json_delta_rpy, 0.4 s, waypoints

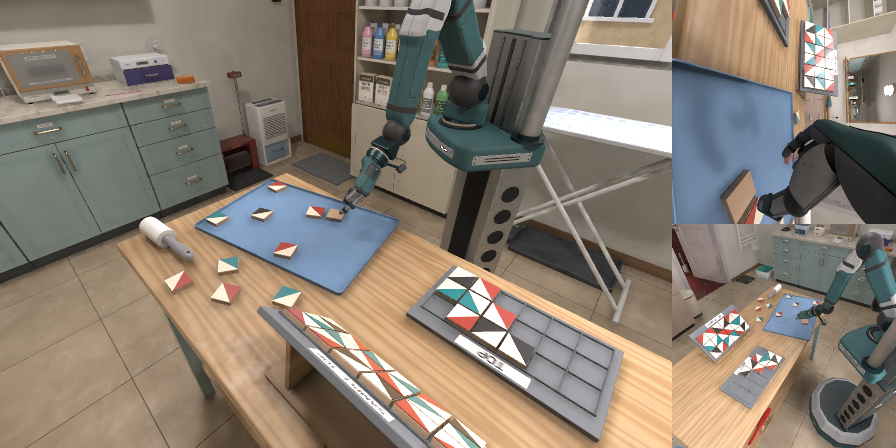R 477 219 73, 59 -22 -78, 34 94 -2, 40, tips 15 9 124, 15 84 125, 6 43 74. Base. Camera 615 986 554, -12 -81 -58, -99 15 -1

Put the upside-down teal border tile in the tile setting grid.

{"arm": {"position": {"x": 20.4, "y": -35.3, "z": -7.2}, "rotation": {"roll": -1.4, "pitch": -6.5, "yaw": -1.0}, "grip": 0.42, "thumb": {"thumb_x": -0.3, "thumb_y": -0.4, "thumb_z": 0.0}, "index": {"index_x": 0.0, "index_y": 0.2, "index_z": 0.0}, "middle": {"middle_x": 0.0, "middle_y": -0.1, "middle_z": -0.6}}, "base": {"forward": -0.1, "left": 0.0, "turn_left": 0.0}}
